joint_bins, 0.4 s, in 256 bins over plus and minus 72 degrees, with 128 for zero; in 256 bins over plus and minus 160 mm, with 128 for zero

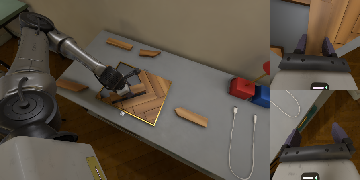R joints 21 78 -27 135 -127 78 61, 414 -385 166, 48 -7 -88, -16 -99 0, 94. L joints 66 81 -100 143 -141 60 59, 328 311 71, 38 -10 -92, -27 -96 0, 48. Torso joints 281. Base. Head 56 63. Camera 195 52 650, 25 37 -89, 83 -56 0

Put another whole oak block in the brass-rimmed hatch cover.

128 128 128 128 128 128 128 255 127 127 127 128 126 129 130 109 128 128 128 128 128 128
